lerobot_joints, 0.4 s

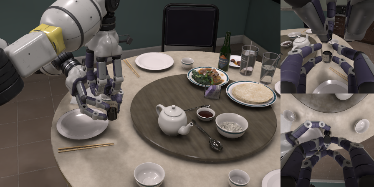R joints 112 10 -94 65 -70 104 -56, 762 -63 1009, -7 -8 -99, 38 -92 5, 23, tips 30 -23 234, 29 25 234, -29 9 233, -29 -10 233. L joints 51 29 -50 115 -136 48 -72, 786 -53 914, 59 -75 -30, -79 -62 1, 38, tips 30 31 233, 29 -33 233, -29 -33 233, -29 33 234. Torso joints 469. Camera 776 -1160 1683, 10 84 -54, 99 -12 0
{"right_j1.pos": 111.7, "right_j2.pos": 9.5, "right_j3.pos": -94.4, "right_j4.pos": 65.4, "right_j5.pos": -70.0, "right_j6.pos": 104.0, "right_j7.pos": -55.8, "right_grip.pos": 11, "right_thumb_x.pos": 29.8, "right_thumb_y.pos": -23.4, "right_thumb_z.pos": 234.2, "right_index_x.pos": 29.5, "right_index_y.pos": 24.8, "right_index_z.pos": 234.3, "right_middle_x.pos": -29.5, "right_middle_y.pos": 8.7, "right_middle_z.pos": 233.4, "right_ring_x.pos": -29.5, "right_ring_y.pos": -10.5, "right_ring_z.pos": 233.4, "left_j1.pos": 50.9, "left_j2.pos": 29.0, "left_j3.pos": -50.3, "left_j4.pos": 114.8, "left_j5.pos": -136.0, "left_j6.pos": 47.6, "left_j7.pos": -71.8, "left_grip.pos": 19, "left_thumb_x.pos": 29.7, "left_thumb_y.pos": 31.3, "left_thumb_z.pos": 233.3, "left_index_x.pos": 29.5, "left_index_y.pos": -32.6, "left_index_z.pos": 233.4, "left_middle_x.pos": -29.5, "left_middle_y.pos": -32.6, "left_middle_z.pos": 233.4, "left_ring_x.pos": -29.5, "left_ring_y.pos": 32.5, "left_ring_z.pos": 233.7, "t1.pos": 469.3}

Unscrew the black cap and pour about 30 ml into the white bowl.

{"right_j1.pos": 113.2, "right_j2.pos": 9.2, "right_j3.pos": -96.8, "right_j4.pos": 65.7, "right_j5.pos": -71.4, "right_j6.pos": 103.5, "right_j7.pos": -89.8, "right_grip.pos": 4, "right_thumb_x.pos": 29.5, "right_thumb_y.pos": -3.6, "right_thumb_z.pos": 226.4, "right_index_x.pos": 30.5, "right_index_y.pos": -5.1, "right_index_z.pos": 221.4, "right_middle_x.pos": -29.5, "right_middle_y.pos": -18.3, "right_middle_z.pos": 220.1, "right_ring_x.pos": -29.5, "right_ring_y.pos": 16.0, "right_ring_z.pos": 220.0, "left_j1.pos": 50.9, "left_j2.pos": 29.0, "left_j3.pos": -50.3, "left_j4.pos": 114.9, "left_j5.pos": -136.1, "left_j6.pos": 47.5, "left_j7.pos": -71.9, "left_grip.pos": 12, "left_thumb_x.pos": 29.5, "left_thumb_y.pos": 13.8, "left_thumb_z.pos": 227.2, "left_index_x.pos": 29.5, "left_index_y.pos": -4.9, "left_index_z.pos": 223.6, "left_middle_x.pos": -29.5, "left_middle_y.pos": -5.5, "left_middle_z.pos": 223.7, "left_ring_x.pos": -29.5, "left_ring_y.pos": 4.3, "left_ring_z.pos": 223.3, "t1.pos": 468.8}
